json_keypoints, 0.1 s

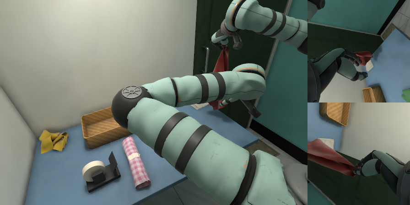R 598 -114 1160, 22 -72 -66, 90 41 -14, 0, tips 12 37 104, 17 43 106, 3 37 104. L 439 6 1021, 52 12 -85, -34 94 -8, 30, tips 12 -18 104, 18 -61 106, 3 -61 105. Base. Camera 86 427 1370, 77 -31 -56, -42 -91 -8
{"right": {"points": [571.4, -28.0, 1239.3, 589.0, -118.0, 1161.4, 607.0, -109.9, 1158.6], "thumb": [12.2, 36.5, 104.4], "index": [16.9, 43.2, 105.8], "middle": [3.3, 37.4, 104.4]}, "left": {"points": [376.7, -8.6, 1122.1, 430.5, 29.1, 1018.6, 447.6, -18.0, 1022.6], "thumb": [12.5, -17.9, 104.4], "index": [17.7, -60.8, 105.7], "middle": [3.4, -60.9, 105.3]}, "base": [0.0, 0.0, 0.000]}

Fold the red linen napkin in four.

{"right": {"points": [571.6, -28.2, 1239.2, 589.1, -118.3, 1161.3, 607.2, -110.1, 1158.5], "thumb": [14.8, 58.0, 94.1], "index": [16.3, 26.1, 97.8], "middle": [4.2, 31.5, 101.0]}, "left": {"points": [373.8, -14.3, 1117.9, 438.0, 16.6, 1018.2, 447.9, -32.4, 1021.9], "thumb": [12.6, -17.8, 104.6], "index": [18.1, -60.7, 105.7]}, "base": [-0.1, -0.2, 0.000]}
